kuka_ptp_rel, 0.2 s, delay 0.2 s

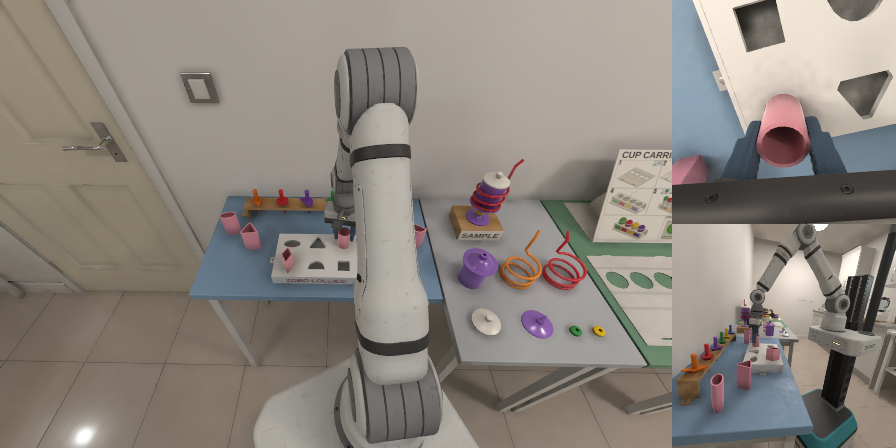R joints 18 37 115 0 28 17, 517 -151 75, 1 0 -100, 57 82 0, 37. Torso joints 518. Base. Head -25 48. Camera -4 117 768, 61 -28 -74, -42 -91 0

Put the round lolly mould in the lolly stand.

PTP_REL {A1 -0.01, A2 0.01, A3 -0.05, A4 0.00, A5 0.10, A6 0.01}
GRIP(27.3)
